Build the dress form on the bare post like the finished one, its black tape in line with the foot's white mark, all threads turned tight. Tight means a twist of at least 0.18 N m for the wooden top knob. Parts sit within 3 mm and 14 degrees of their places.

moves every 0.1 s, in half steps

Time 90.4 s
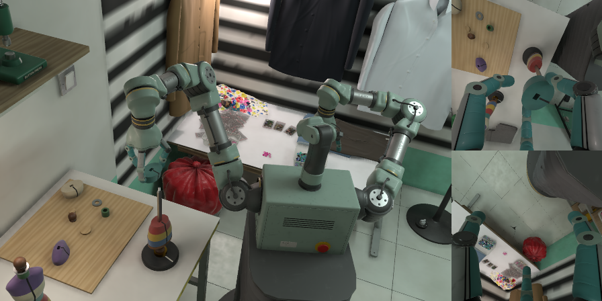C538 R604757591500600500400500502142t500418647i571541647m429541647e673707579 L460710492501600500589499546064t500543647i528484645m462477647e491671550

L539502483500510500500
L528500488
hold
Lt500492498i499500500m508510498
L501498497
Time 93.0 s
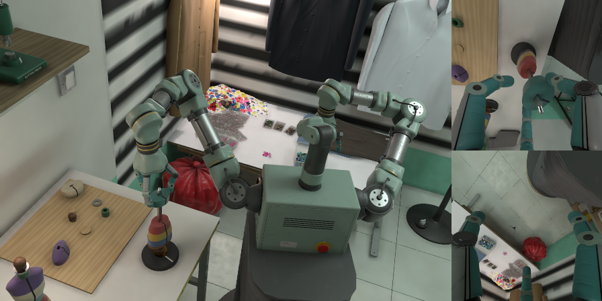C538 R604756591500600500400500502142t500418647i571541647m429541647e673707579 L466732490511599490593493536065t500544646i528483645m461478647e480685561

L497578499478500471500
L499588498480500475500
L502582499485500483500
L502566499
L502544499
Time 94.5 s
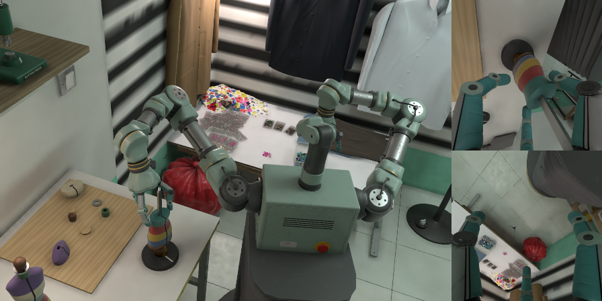C538 R604756591500600500400500502142t500418647i571541647m429541647e673707579 L464753491527594477591483538077t500550647i534480645m456475647e470706570

L500496500t500503500m498499500
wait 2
Li501499500
L500496500
L486488511i501500500
L468478524t500496500i497502500m503502500
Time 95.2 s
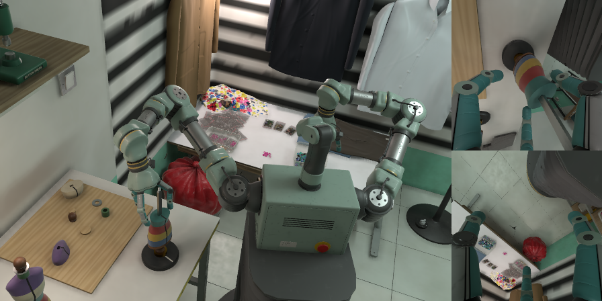C538 R604756591500600500400500502142t500418647i571541647m429541647e673707579 L463753492527594477591483538089t500553646i545474647m454474647e471705570

L442474547501498502500t500495500m504502500
L421478562502496503500t500499500i499501500m501500500
L408494575502492508500t500492500i490506499m510506499
L404508577505486511500t500499500i499501500m502501500
L402522578507482515500t500493499i492505499m508505499
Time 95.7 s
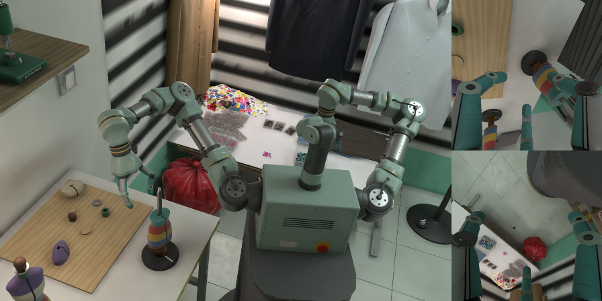C538 R604757591500600500400500502142t500418647i571541647m429541647e673707579 L446750506525594479590486542074t500546647i538478646m461478647e475703572

L404528577509480518500t500502500i503498500m497498500
L404534577509480518500i503498500
L406536576509480518500m496498500
L406538576508480516500t500502500
L406538576508482516500
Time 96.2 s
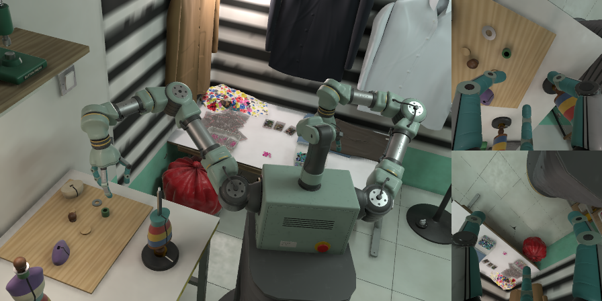C538 R604756591500600500400500502142t500418647i571541647m429541647e673707579 L425758523516598487584494554079t500547647i541476647m459476646e473703570

L405538574509482515500
L407538573509480515500
L408540575511480514500
L408540575509480515500
L408540575511480514500
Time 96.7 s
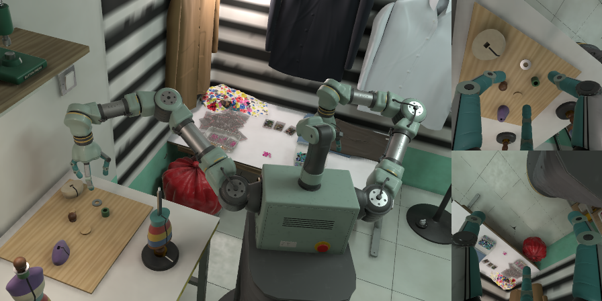C538 R604756591500600500400500502142t500418647i571541647m429541647e673707579 L404767541507600494575498566080t500548646i541476647m459476646e466707566

L408538572511480514500
L424530560509484511500
L444522543505490509500
L470510523
hold
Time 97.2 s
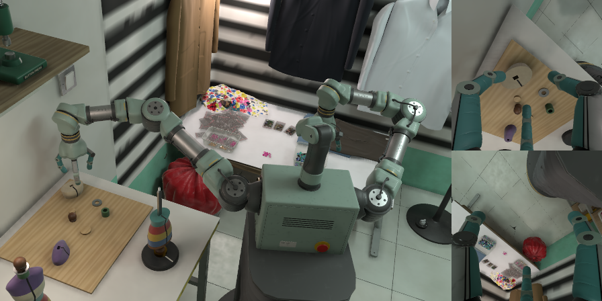C538 R604756591500600500400500502142t500418647i571541647m429541647e673707579 L388774553501600500568500573080t500548646i541476647m459476646e458714561

L498498501
hold
hold
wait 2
L502520496
L502542496501500502500
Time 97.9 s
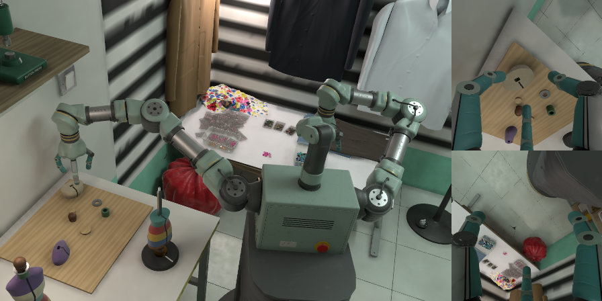C538 R604756591500600500400500502142t500418647i571541647m429541647e673707579 L388775554500600500568500573080t500548646i541476647m459476646e457715562

L501558497
L501558497
L501548497
L503536498t500496500i496502500m504502500
L503522498t500488500i490506500m510506500
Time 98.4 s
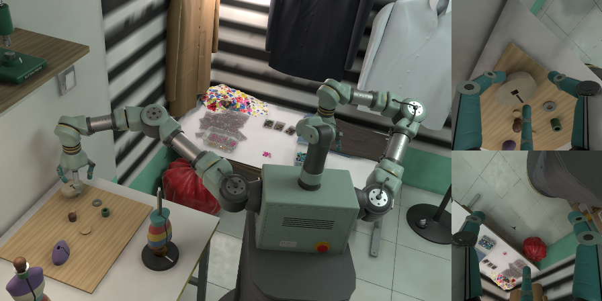C538 R604757591500600500400500502142t500418647i571541647m429541647e673707579 L387787553500600500568500573080t500548646i541476647m459476646e457722564

L503512498t500491500i493504500m507504500
L502504499t500496499i495503499m505503499
Lt500495499i492505498m508505498
Li491505498m509505498
Lt500495499i490505498m509505498
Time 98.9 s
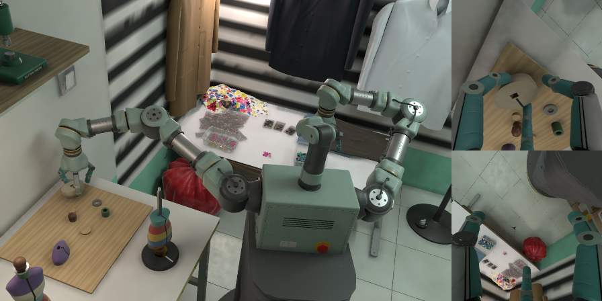C538 R604756591500600500400500502142t500418647i571541647m429541647e673707579 L388789553499600500568500573060t500536646i535482646m465482646e457723565

hold
Lm509503499
hold
Li491502499
L502488499
L503474498
L506448494
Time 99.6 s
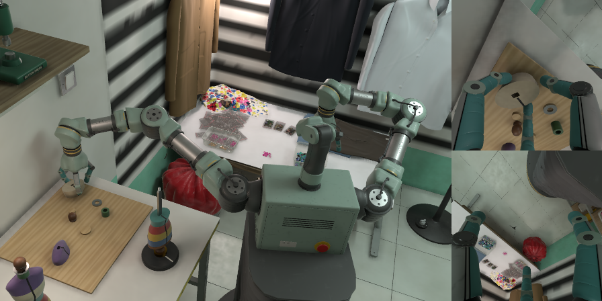C538 R604757591500600500400500502142t500418647i571541647m429541647e673707579 L388788554500600500568500573058t500534645i534483646m465483646e457722565

L516426488
L534408475e528434499
L553400461500498500500e541424506
L569398448e549426512
L578402443500496500500e553432514
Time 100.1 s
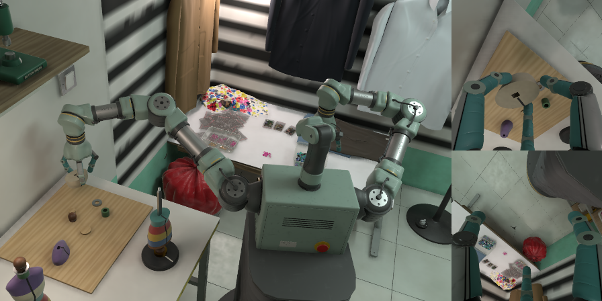C538 R604757591500600500400500502142t500418647i571541647m429541647e673707579 L394772549499600501568500574058t500534645i534483646m465483646e463708565

L583406440
L584410437
L585412436499498498500
L587414435499496498500
L587416435
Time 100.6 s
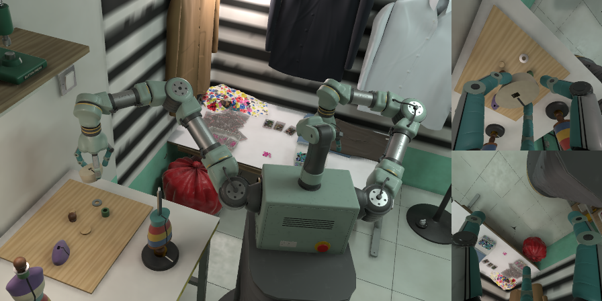C538 R604757591500600500400500502142t500418647i571541647m429541647e673707579 L411752536499600501566500575058t500534645i534483646m465483646e475695566

L589416434
L587416435500498500500
L589416434500496500500
L590418436
L589418434499496498500
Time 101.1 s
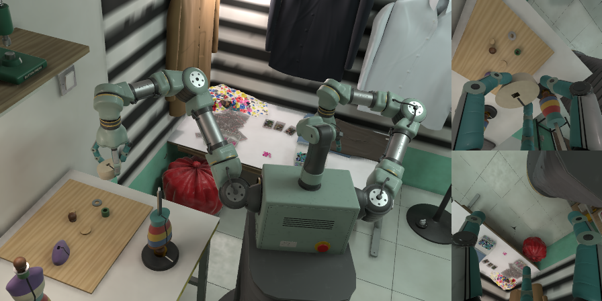C538 R604756591500600500400500502142t500418647i571541647m429541647e673707579 L432733521499600501564500577058t500534645i534483646m465483646e486683563

L589420434
L590422433
L592424432500498500500
L594428431500496500500
L597434429e551458464
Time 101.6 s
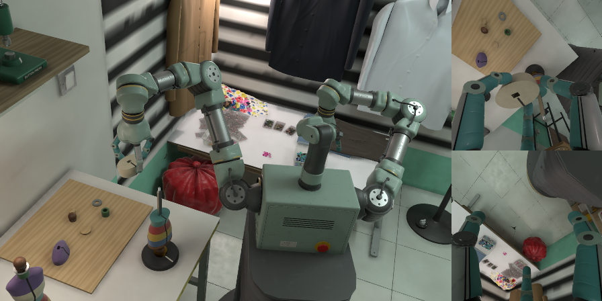C538 R604756591500600500400500502142t500418647i571541647m429541647e673707579 L451716506499600501563500578058t500534645i534483646m465483646e496673557

L599444428499496498500
L594462431
L582480438
L562496453
L545502466
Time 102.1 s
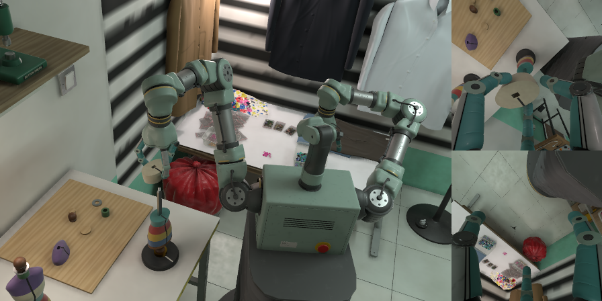C538 R604756591500600500400500502142t500418647i571541647m429541647e673707579 L470709493499600501561500579058t500534645i534483646m465483646e503667551

L525502480
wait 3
L501498497
hold
hold
L501500497
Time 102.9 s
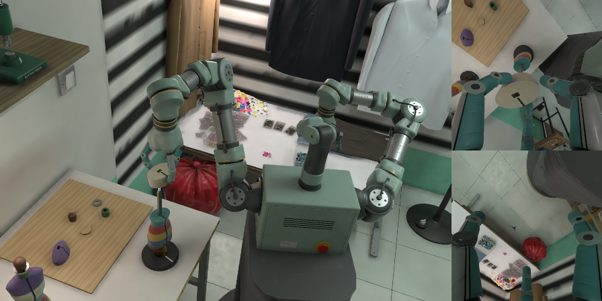C538 R604757591500600500400500502142t500418647i571541647m429541647e673707579 L473709490500600500561500579058t500534645i534483646m465483646e503666550

hold
hold
L501498497
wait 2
L501508497498500501500
L500518496495500503500
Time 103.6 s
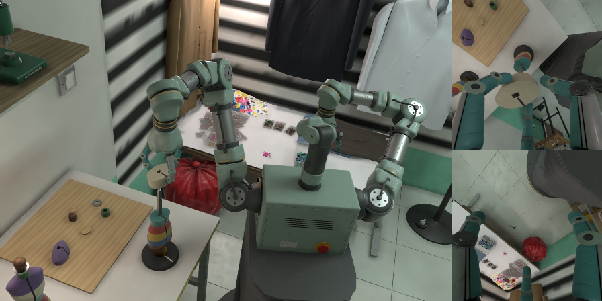C538 R604756591500600500400500502142t500418647i571541647m429541647e673707579 L473710490499600500561500579058t500534645i534483646m465483646e503667550

L501524497
L501522497
L501518497498500501500
L502514496
L502512496
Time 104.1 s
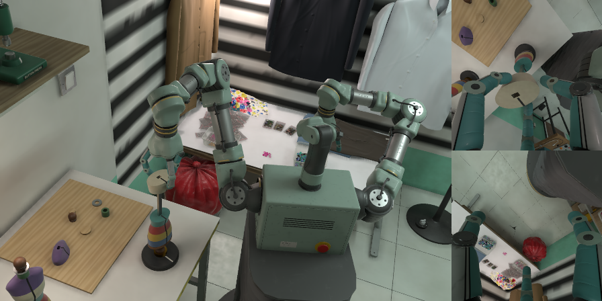C538 R604756591500600500400500502142t500418647i571541647m429541647e673707579 L473715490498600498561503579058t500534645i534483646m465483646e501669553

L501512497
L501516497
L502518499
L502520499
L502522499
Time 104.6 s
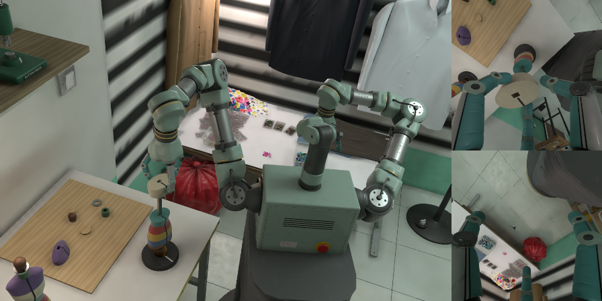C538 R604757591500600500400500502142t500418647i571541647m429541647e673707579 L473719490498600498561503579058t500534645i534483646m465483646e500670554

L501526497
L502530496
L502538496e491510512
L501548497e487512513
L501562497e481518514
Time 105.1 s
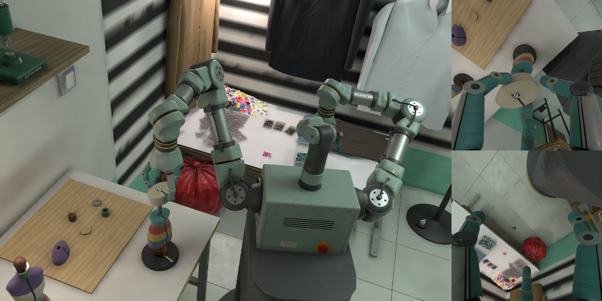C538 R604756591500600500400500502142t500418647i571541647m429541647e673707579 L473728490498600498561503579058t500534645i534483646m465483646e497672556

L502572499e473522517
L502570499e473522514
L501560497
L501542497
L502526496
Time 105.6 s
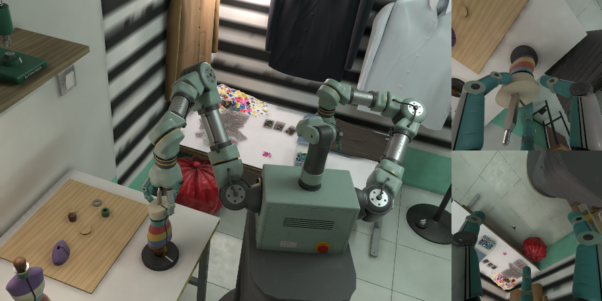C538 R604757591500600500400500502142t500418647i571541647m429541647e673707579 L473741490498600498561503579057t500534645i534483646m465484646e491676558

L502512499
L502504499
L503500501t500503501i495500499m505499499
Lt500509501i502496500m498495500
L505498501t500513501i507493500m494493500
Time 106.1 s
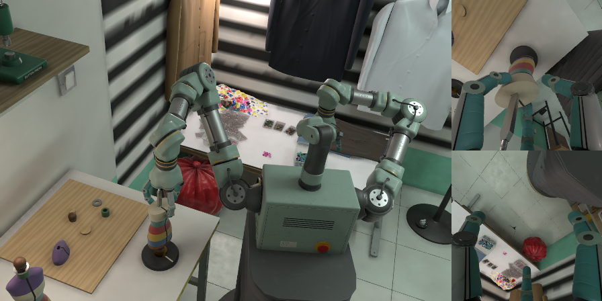C538 R604756591500600500400500502142t500418647i571541647m429541647e673707579 L473743490498600498561503579064t500539646i535482646m464481646e491676558

L507498503t500511501i507493500m493493500
L508496505i506494500
L509496506i503498500m497498500
hold
hold
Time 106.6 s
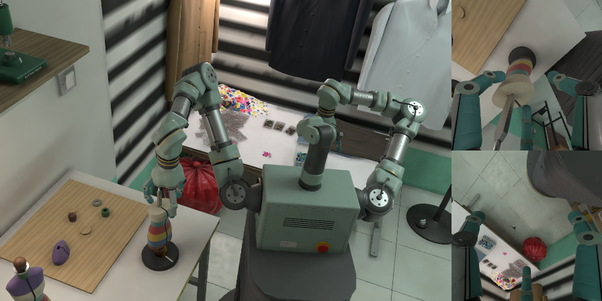C538 R604757591500600500400500502142t500418647i571541647m429541647e673707579 L474742492498600498561503579080t500548647i542476646m458476646e492677559

L502498499
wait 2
L513488513
L524478532t500496500i496502500m504502500
L534470564t500492499i491505499m509505499
L531470589500496500500t500497500i497501500m503502500
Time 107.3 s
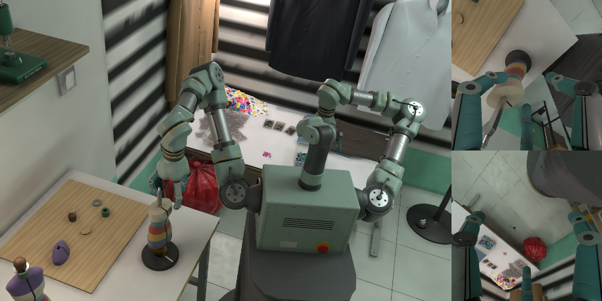C538 R604756591500600500400500502142t500418647i571541647m429541647e673707579 L478739499498600497561503579069t500542646i537479646m463479646e498678565

L505486605502490499500t500491498i489506498m511506498
L474506607502484499500t500502501i502499501m498499501
L443526598502480499500
L424536586502478499500t500505501
L407542563504478500500
